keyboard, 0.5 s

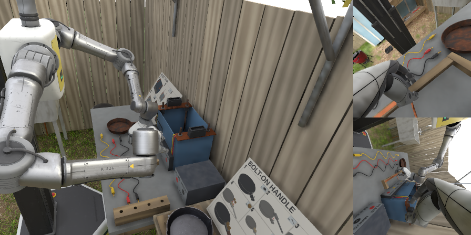R -2 579 715, 58 71 39, -53 -3 85, 15, tips 15 29 134, 16 72 135, 7 47 80, -11 43 71. L -146 845 1075, 23 97 8, 91 -24 33, 17, tips 16 -37 134, 27 -71 135, 6 -70 134, -12 -68 133. Base. Camera 918, 5 52 85, 100 -9 0

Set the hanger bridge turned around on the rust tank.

R> x1 L> a55 r70 s23 q8 x15
